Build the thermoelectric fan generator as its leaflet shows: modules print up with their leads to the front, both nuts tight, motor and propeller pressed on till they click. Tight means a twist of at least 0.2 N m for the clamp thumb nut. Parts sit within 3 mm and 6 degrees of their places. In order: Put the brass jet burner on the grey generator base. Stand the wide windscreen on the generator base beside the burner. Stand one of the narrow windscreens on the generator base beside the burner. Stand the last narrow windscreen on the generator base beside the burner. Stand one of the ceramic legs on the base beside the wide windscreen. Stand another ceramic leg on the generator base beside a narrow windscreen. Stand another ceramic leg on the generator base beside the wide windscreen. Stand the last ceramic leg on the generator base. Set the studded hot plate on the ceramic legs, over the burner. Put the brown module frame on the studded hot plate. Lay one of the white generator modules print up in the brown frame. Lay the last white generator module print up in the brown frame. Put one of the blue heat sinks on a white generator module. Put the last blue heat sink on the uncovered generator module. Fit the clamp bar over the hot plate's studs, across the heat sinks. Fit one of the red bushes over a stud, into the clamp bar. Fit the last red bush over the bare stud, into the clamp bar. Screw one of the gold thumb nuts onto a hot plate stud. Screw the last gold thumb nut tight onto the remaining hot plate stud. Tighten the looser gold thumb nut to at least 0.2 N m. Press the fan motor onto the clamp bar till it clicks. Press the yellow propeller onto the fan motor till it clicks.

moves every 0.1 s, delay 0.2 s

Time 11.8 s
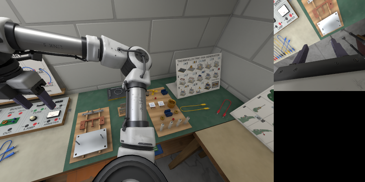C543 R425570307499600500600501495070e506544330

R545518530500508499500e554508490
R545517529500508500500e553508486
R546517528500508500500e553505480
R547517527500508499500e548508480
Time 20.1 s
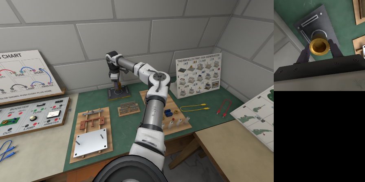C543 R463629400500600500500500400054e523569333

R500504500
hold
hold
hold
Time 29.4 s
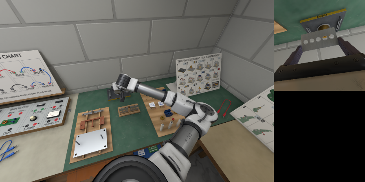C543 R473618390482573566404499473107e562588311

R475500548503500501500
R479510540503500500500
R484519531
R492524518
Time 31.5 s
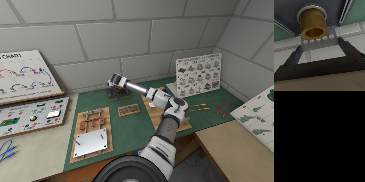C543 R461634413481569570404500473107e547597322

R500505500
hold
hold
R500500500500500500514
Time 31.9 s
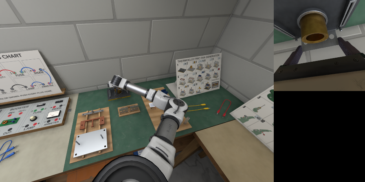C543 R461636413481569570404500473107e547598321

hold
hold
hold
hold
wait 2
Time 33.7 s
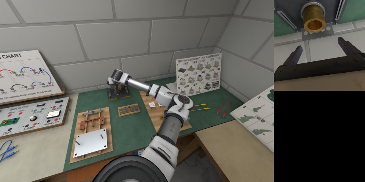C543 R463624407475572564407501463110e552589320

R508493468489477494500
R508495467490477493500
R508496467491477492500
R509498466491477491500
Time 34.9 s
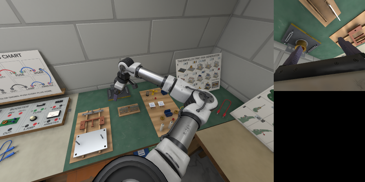C543 R474620367475597506478500403110e561574312

R513507471500478488500
R511510475501479488500
R509513480501481489500
R506513487500485492500
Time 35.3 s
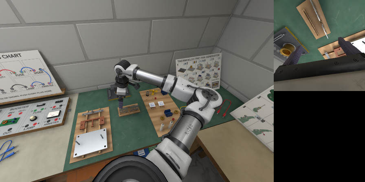C543 R479623355491600500510501400110e562570311

R504513493500490495500
R502510497500494497500
R501508499
hold
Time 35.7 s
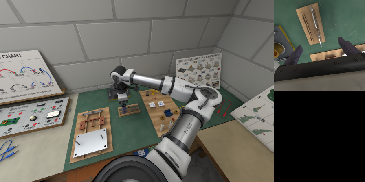C543 R481628351500600500527500404110e562570312

R500502500
hold
hold
R500505500500500500460
R499510500500500500460
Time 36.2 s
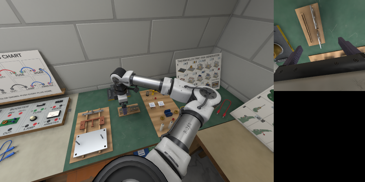C543 R481629351500600500526500404110e561571312

R499514500500500500460
R499515500
R499514500501500500460
R499511500500500500460
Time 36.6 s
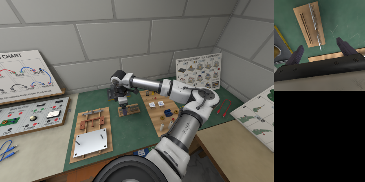C543 R480635351500600500526500404079e561573312

R500508500500500500460
R500505500500500500460
R500503500500500500473
R500501500
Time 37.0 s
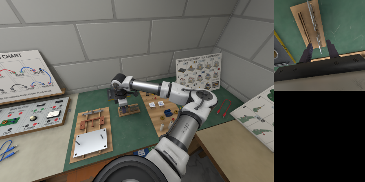C543 R480638351500600500526500404028e561575312

hold
hold
R500500500500500500484
hold
hold
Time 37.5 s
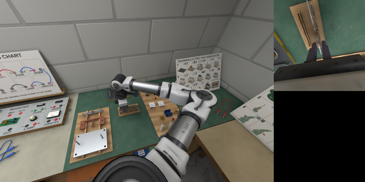C543 R480638351500600500526500404009e561575312

hold
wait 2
R500496500
R500491500e500500500
R500484500500499500500
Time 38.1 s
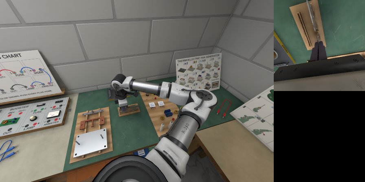C543 R480637351500600500526500404001e561574312

R499480502500497500500
R495476507500492500500
R490474513500487500500
R484476520500481500500
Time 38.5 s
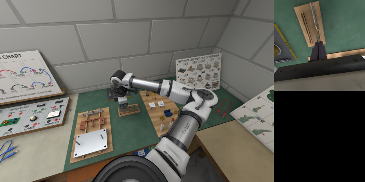C543 R479629353500600500534500406001e560572313

R481481526500476500500
R479487529500473500500
R478492530500473500500
R478495530501473500500
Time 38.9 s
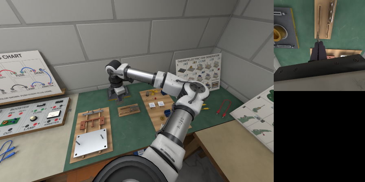C543 R471622364500600500564500423001e551569320

R478497530501473500500
R477499531501472500500
R477501531500472500500
R477502531500473500500
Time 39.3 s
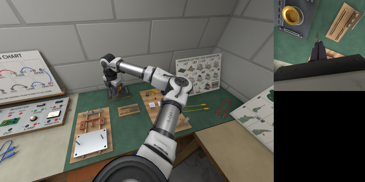C543 R462621376500600500588500453001e539569327

R478504530501473500500
R478507530501472500500
R479510529501472500500
R482514525501474500500
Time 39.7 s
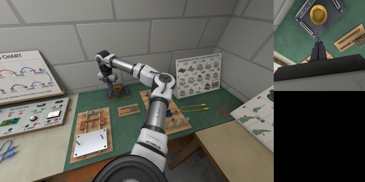C543 R453623389500600500600500491001e525571333

R486516520501476500500
R491516513501481500500
R495515507500486500500
R498512503500492500500
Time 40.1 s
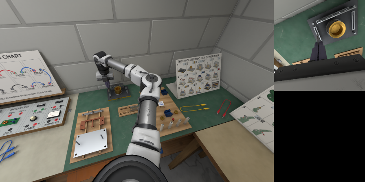C543 R448629396500600500598500522001e515574336

R500508501
R500504500
hold
hold
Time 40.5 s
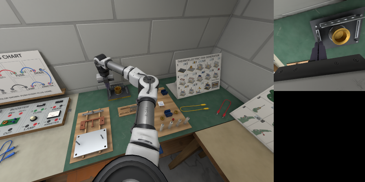C543 R448632396500600500596500526001e514576336

hold
R500501500
R500504500
R500506500
R500506500
R500506500
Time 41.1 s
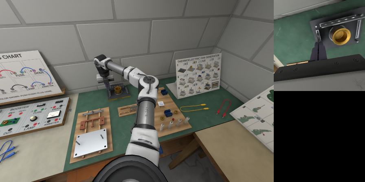C543 R448634396500600500596500526001e514576336

R500506500
R500506500
R500506500
R500505500
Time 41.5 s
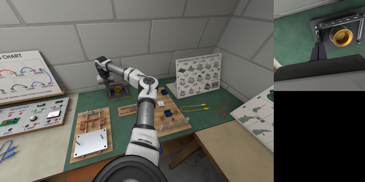C543 R448636396500600500597500526001e514578336

hold
hold
R500502500500500500515
hold
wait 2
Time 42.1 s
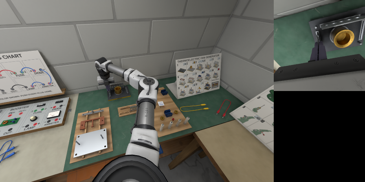C543 R448637396500600500597500526001e514578336

hold
hold
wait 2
R500496500
R500491500
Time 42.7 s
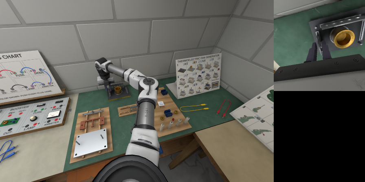C543 R448637396500600500597500526016e514578336

R501486500
R502482499500501500500
R507478494500504500500
R514476489500508500500
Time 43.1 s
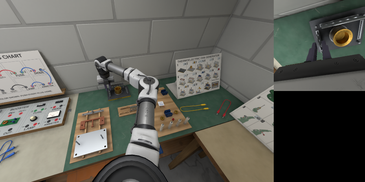C543 R448633396500600500597500526016e515576336

R522479483499514500500
R527485479498519500500
R530489477497522500500e534498489
R531492477497524500500
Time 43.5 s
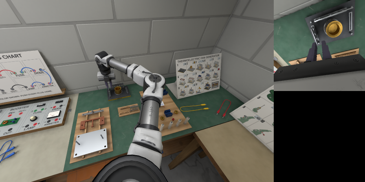C543 R454625391500600500599500512016e525571333

R531495476498526500500
R531496476498526500500
R531497476497526501500
R531498476497525501500
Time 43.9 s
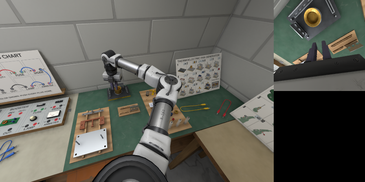C543 R467621381499600497597500477016e540570327

R531499476498525501500
R530499476498526501500
R530500476498526501500
R530502476498525502500
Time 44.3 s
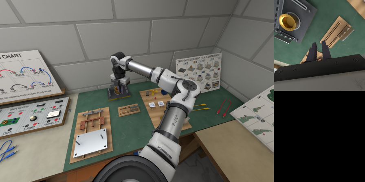C543 R481620370496600495580501439016e554570318

R530505477498525502500
R529508478498525502500
R524511482498524501500
R518513487499522501500
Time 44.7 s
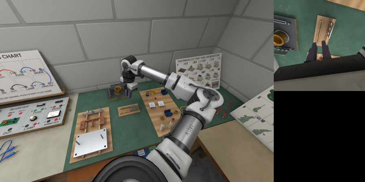C543 R492621361492600495557501418016e567571306

R511514492499518501500
R506513495499513501500
R503510498499507501500
R501508500
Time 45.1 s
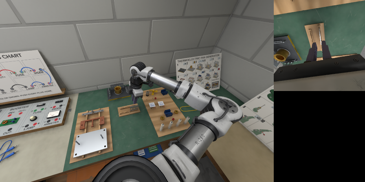C543 R498626356489599497530500405016e573574299

hold
hold
hold
R499505499
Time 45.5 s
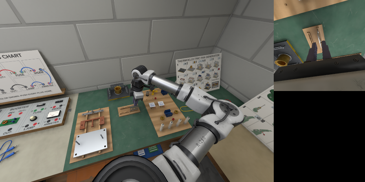C543 R499629356488599497527500404016e573575299

R498511499
R498515499500501500500
R498515499
R498513500
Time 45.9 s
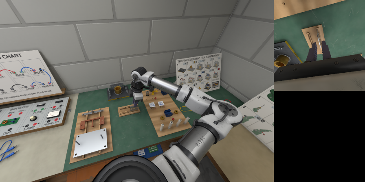C543 R498634356488599497526500403016e573577299

R498511500e500508501
R499508500
R500506500
R500502500
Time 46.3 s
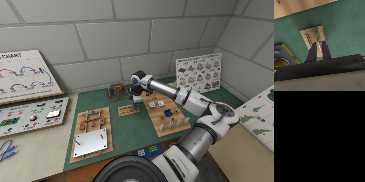C543 R498637356488599497526500403016e573580299

hold
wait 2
R500500500500500500484
hold
hold
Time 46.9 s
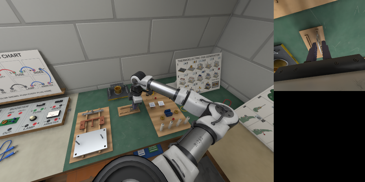C543 R498638356488599497526500403016e573579299

hold
hold
hold
R500496500
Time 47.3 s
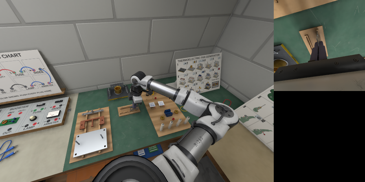C543 R498638356488599497526500403001e573579299

R500491500
R500485500500501500500
R499481502500503500500
R497476508500507500500
R494474515500513500500
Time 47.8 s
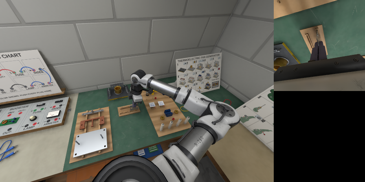C543 R497632356488599497524500403001e573577299

R492477522500519500500
R490482528500523500500
R489488531500526500500
R489492533501527500500
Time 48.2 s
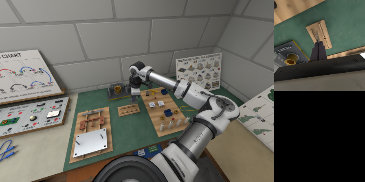C543 R495624363488599499504500400001e568571304

R488495534501527500500
R488497534500527500500
R488499534500527500500
R489500534501527500500
